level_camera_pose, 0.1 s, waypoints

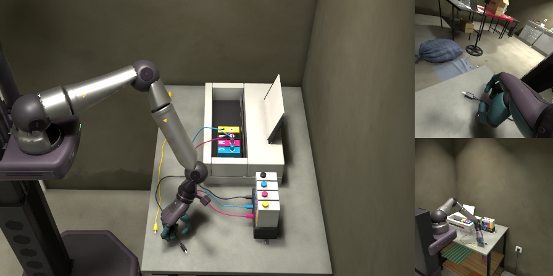R -97 1421 880, 15 96 -25, -86 0 -51, 14, tips 17 26 106, 17 68 107, 7 44 74, -10 40 66, -21 39 59. Base. Camera 1448, 0 73 69, 100 0 0
R476855470515596475414500449014t500500500i500500500m500500500r500500500l500500500 B500500500

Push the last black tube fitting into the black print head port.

R479862463515596475415500448013t499500500i501500501m500499499 B501500500
